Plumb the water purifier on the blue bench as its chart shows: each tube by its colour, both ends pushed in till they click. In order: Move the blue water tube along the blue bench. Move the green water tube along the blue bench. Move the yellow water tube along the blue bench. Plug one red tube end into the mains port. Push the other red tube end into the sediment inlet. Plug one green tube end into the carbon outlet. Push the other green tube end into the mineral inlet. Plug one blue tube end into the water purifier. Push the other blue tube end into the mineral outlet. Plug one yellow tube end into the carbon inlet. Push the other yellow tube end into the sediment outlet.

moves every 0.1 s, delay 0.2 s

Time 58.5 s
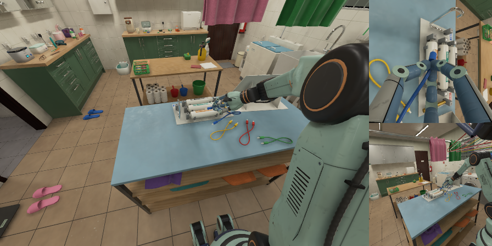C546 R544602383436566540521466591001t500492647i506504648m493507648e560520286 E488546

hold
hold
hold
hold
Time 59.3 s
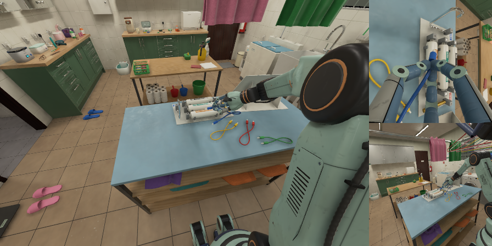C546 R541603383437566542526466591001t500492647i506504648m493507648e558519284 E488546

R471499494499520502500t500512494i486492491m513489491
R479498497498519502500t500513493i484491489m515488490
R485498499498519502500t500515492i482490487m517487488
R488499500498519503500t500513493i484491489m515488490
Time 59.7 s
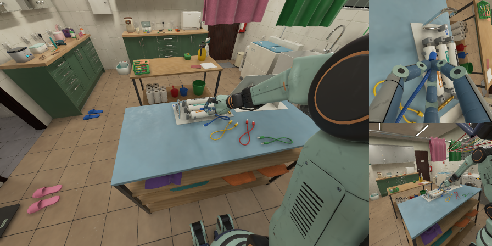C545 R530603381450565557552470580000t500492647i506504648m493507648e552514274 E488546

R490500499498519503500t500512494i486492491m513489491
R490502498498519501500t500509495i489494493m510491493
R489503497498519498500
R489504495498518496500
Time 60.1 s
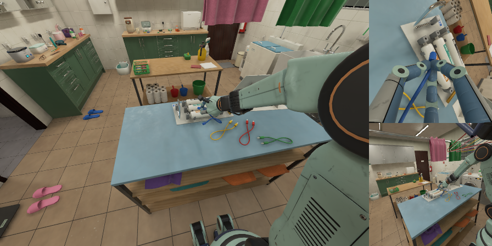C545 R525603381465565568574474562000t500492647i506503648m493508648e549512269 E488546

R491506492499518495500t500511495i487493492m512489492
R493507490499518494500t500510496i489494493m510491494
R494507489500518494500
R496506490500519496500t500511495i487492492m512489492
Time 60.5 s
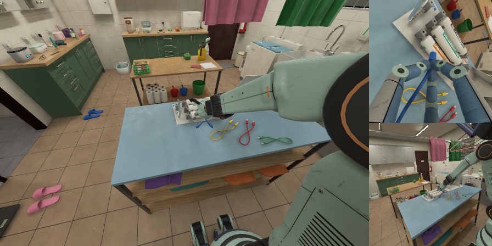C545 R522605378489568572587471541001t500492647i506503648m493508648e546511266 E488546

R497505491500519498500t500509495i489493493m510490493
R498505492500519500500
R498505492500519501500
R498504492499519500500
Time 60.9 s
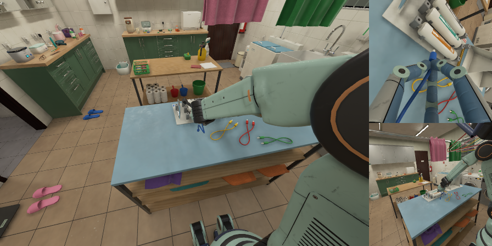C545 R521608374512568572594468514001t500493647i506503648m493508648e543512268 E488546

R498504493499520500500
R499503494500520500500
R499504493500519500500
R499503493500519500500
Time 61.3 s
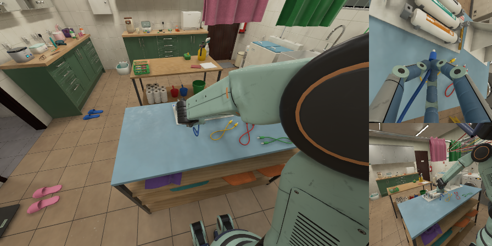C545 R521610371532569565594469487001t500492647i506503648m493508648e538514272 E488546

R499503494500519499500
R499504494500519499500
R499503494500520499500
R499502495500520498500
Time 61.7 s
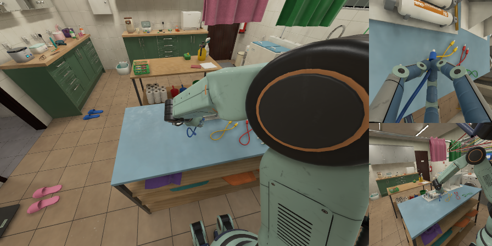C545 R521612367549570553587469461001t500492647i506503648m493508648e532518278 E488546

R500503495500519498500
R500504495500519498500
R500504495500519498500
R500505496500518498500
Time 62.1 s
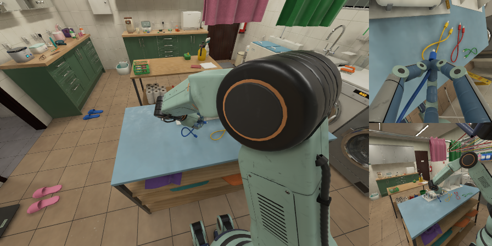C545 R521613365563568536571468437001t500492647i506503648m493508648e526523285 E488546

R500508496500515498500
R500514497500509498500
R500518499
R500513500
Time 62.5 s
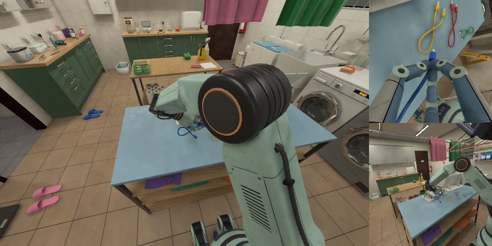C546 R522617362571567521555466424001t500492647i506503648m493508648e521529291 E488546

hold
hold
hold
hold
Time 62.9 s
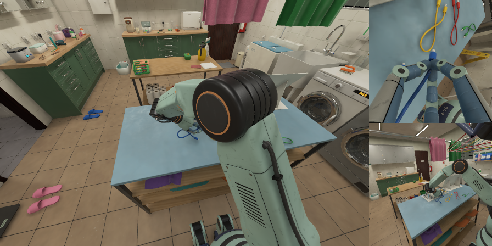C545 R522620362572567521554466423001t500492647i506503648m493508648e520531292 E488546

R493509502501500499500
R487518504501500497500
R484522506501499496500
R483522506502499496500
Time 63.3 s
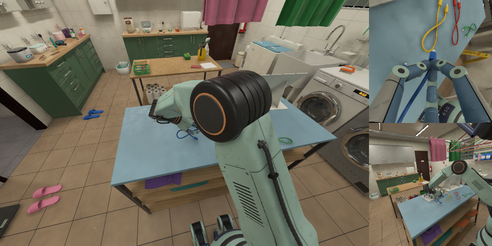C545 R519624363573565521554465423001t500492647i506503648m493508648e517534295 E488546

R484522505502500497500
R484520505501500497500
R485517505501500497500
R486514505501499497500
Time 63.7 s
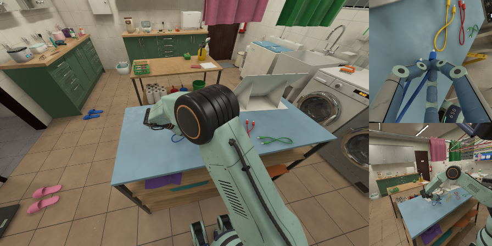C545 R512633366576560523552464423001t500492647i506503648m493508648e510544300 E488546

R486512504501499497500
R486512504501500498500
R486512505501500498500
R487512505501500498500
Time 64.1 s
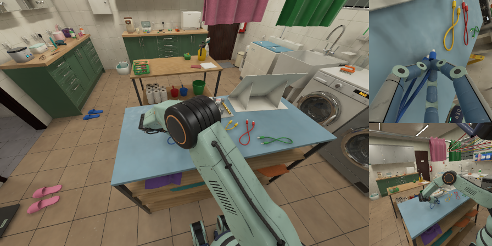C545 R506639368579557524550463422001t500492647i506503648m493508648e504552302 E488546

R492507502
hold
R500500500
hold
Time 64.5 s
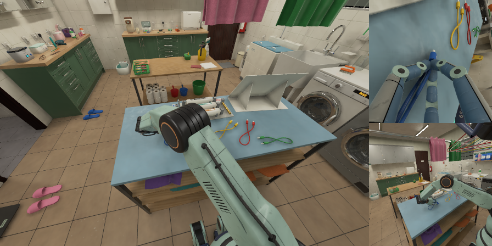C546 R502642369580555524550462422001t500492647i506503648m493508648e501557303 E488546

hold
hold
R500501502500500499500i489494493
R499502505t500504497i494497495m505493495
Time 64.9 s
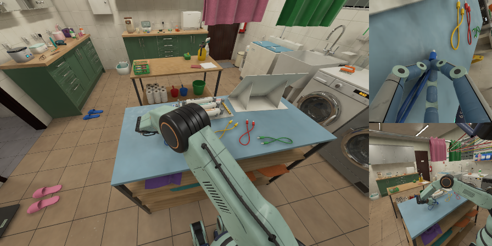C545 R502642369580555524550462422001t500492647i506503648m493508648e501557303 E488546

R498503507t500494499i504503498m496498498
R498503507t500488499i511507499m490502499
Rt500487500i512508500m489502499
R500500501t500490500m491503500
